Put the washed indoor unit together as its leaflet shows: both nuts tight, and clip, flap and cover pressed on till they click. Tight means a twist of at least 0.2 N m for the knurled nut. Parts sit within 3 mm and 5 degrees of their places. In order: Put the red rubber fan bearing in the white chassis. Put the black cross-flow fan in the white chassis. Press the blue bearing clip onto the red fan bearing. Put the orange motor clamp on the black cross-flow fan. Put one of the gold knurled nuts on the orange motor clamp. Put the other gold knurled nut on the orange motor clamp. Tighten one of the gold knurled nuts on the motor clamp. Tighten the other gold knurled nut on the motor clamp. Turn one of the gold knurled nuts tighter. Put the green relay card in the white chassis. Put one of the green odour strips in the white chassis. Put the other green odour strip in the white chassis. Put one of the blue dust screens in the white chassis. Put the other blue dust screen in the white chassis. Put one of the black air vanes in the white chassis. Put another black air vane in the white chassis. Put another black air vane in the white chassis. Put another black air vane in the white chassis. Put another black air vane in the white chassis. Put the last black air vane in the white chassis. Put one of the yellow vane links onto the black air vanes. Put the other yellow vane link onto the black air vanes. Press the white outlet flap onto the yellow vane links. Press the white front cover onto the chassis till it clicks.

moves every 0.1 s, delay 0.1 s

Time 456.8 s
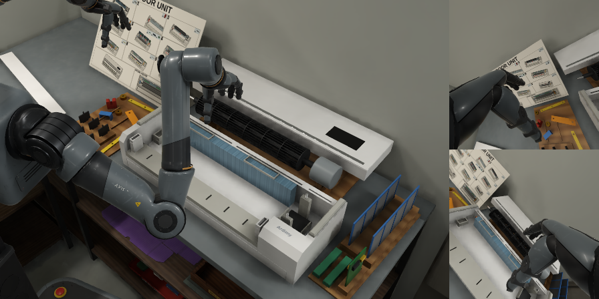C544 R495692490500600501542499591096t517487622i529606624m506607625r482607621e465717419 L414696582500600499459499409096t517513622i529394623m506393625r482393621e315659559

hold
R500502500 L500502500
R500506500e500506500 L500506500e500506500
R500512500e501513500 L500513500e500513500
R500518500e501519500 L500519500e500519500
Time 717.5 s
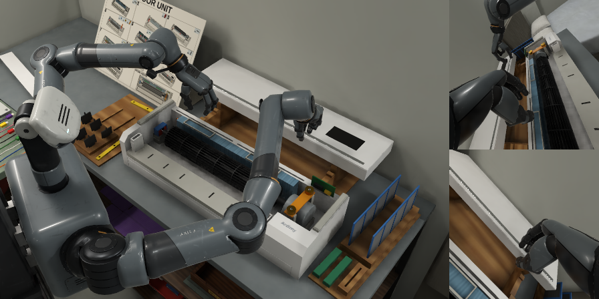C544 R555731511506600505545493589020t517528623i525565625m506565624r487540566e510707405 L478727530502600501405501531035t517479624i526427625m506427624r487459566e367700548

R499500501 L499500500 B500500577
B500500576
B500500574
R500499499 B500500569
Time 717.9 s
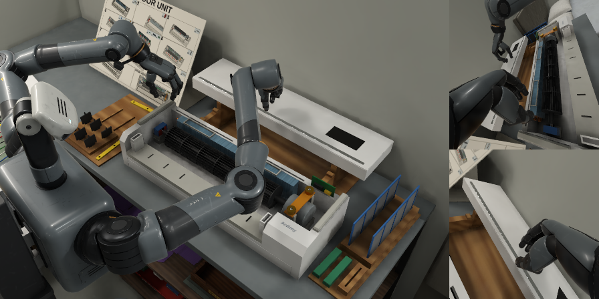C544 R530731546505600506523493597020t517528623i525565625m506565624r487540566e510707433 L450727547502600502400501507035t517479624i526427625m506427624r487459566e339700538

B500500563
B500500554
R501500499 B500500544
B500500533
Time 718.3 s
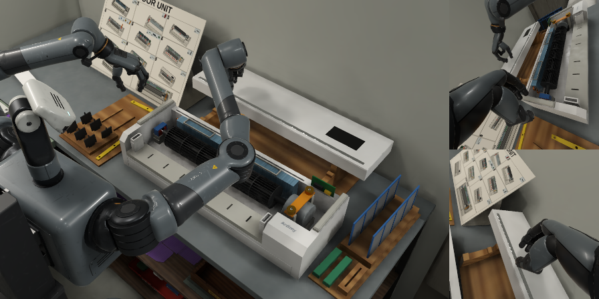C544 R503731570504600507504493600020t517528623i525565625m506565624r487540566e506707455 L424727555501600502401502488035t517479624i526427625m506427624r487459566e317700525

R502500499 L502500499 B500500521
L502500499500501500500 B500500509
R503500498 L502499500
L502499500
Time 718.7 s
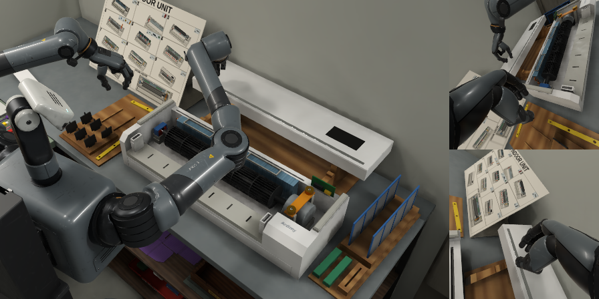C544 R492731577504600507496493600020t517528623i525565625m506565624r487540566e503707463 L414727557501600502402502481035t517479624i526427625m506427624r487459566e309700519

hold
hold
hold
R509501490499498500500t500495500i501506500m500506500
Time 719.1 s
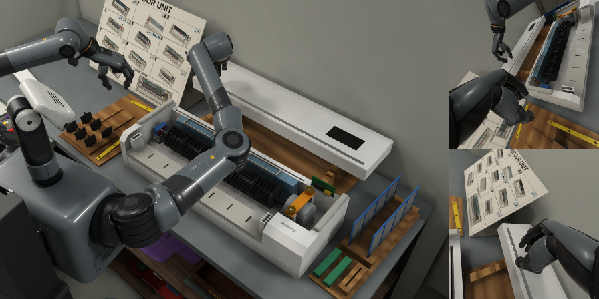C544 R493731577503600507497493600020t517528623i525565625m506565624r487540566e503707462 L415727557501600502402502482035t517479624i526427625m506427624r487459566e310700520

R520502478499497500500t500494500
R529503469498496501500t500495500m500505500
R534504463497494501500
R536504460497494500500
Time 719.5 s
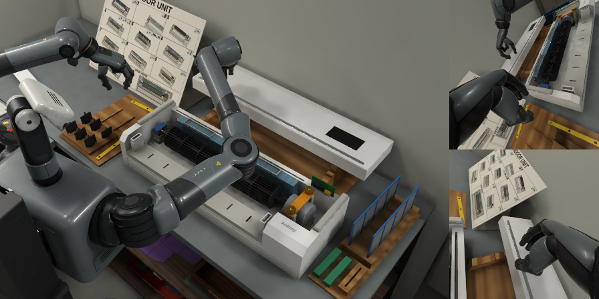C544 R500732568503600506493495600031t517523623i526570625m506570624r487540566e510709455 L415727557501600502402502482035t517479624i526427625m506427624r487459566e310700520

R536504460497494500500e520502466
R536503461497494501500e517498466
R536503460497494501500
R535504459497493501500
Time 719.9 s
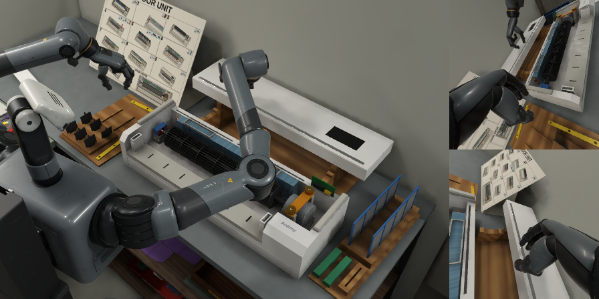C544 R516733551503600503484498599032t517523623i526571625m506571624r487540566e519710440 L415727557501600502402502482035t517479624i526427625m506427624r487459566e310700520

R535505459497493501500
R534504459497494501500
R533504459496494501500
R532504458496494500500
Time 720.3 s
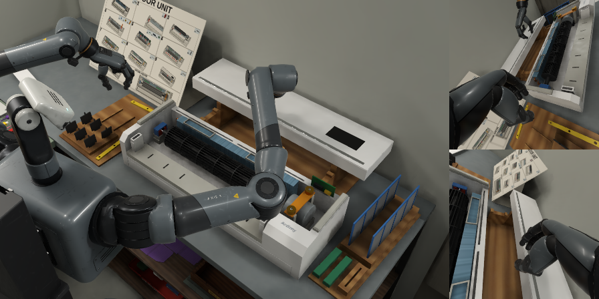C544 R531735533502600499474501597032t517523623i526571625m506571624r487540566e523710426 L415727557501600502402502482035t517479624i526427625m506427624r487459566e310699520

R531503457497494500500
R530503456497494501500e502495474
R529504455497494501500e501494475
R528504454497494501500e500494475
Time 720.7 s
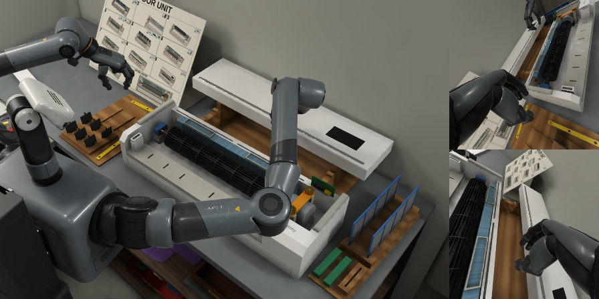C544 R544737514502600495465505594032t517523623i526571625m506571624r487540566e525709414 L415727557501600502402502482035t517479624i526427625m506427624r487459566e310700520

R526503454497494500500e500493478
R524503454497494500500e498493478
R524504453497494501500
R523504452497494501500
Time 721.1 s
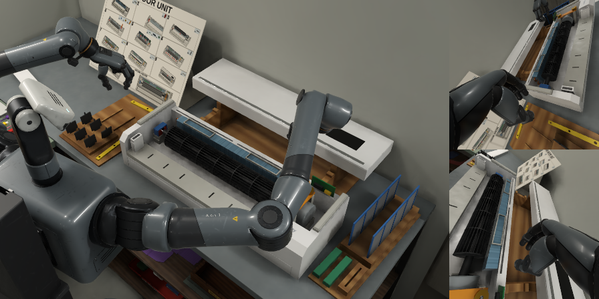C544 R556739493502600492457509590032t517523623i526571625m506571624r487540566e524706403 L415727557501600502402502482035t517479624i526427625m506427624r487459566e310700520

R522503452497494500500
R520503451497494500500
R519504450496494501500
R519504451496494501500
